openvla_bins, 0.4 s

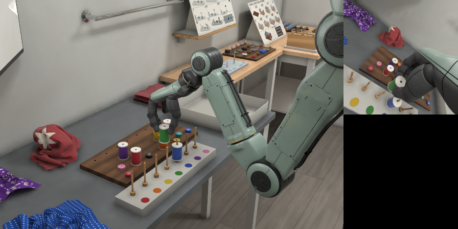R -23 39 1203, -2 91 42, -82 -26 51, 25, tips 19 32 149, 31 76 150, 8 77 149, -14 52 67. Base. Camera 701, 1 -91 -41

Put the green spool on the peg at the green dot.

134 133 118 128 128 128 22 128 128 128 128 128 128 128 128 128 128 128 128 128 128 128
